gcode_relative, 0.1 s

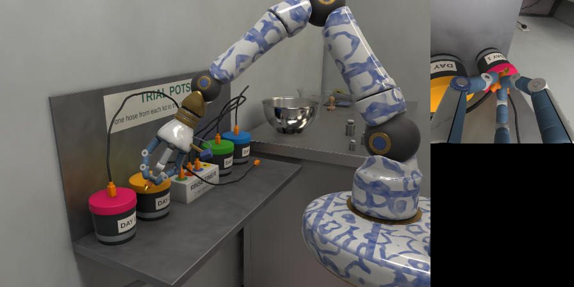R 541 245 160, 34 47 -82, 33 75 57, 7, tips 0 -15 146, 4 2 141, -13 7 145. Base. Camera 1 855 484, 49 -82 -29, -86 -51 -2

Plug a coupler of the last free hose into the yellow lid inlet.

G91 G1 X6.7 Y-12.0 Z6.4 A-5.0 B-2.4 C2.8 S0.0
M100 (index) 1.2 0.2 1.3
